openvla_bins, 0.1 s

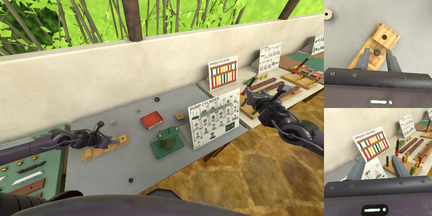R 479 -87 555, 34 -57 75, 94 25 -23, 61. L -313 200 681, 28 28 92, 83 41 -38, 36. Base. Camera 709, 0 -67 -74

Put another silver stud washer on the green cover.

128 128 128 128 128 128 142 129 130 132 128 128 128 84 128 128 128
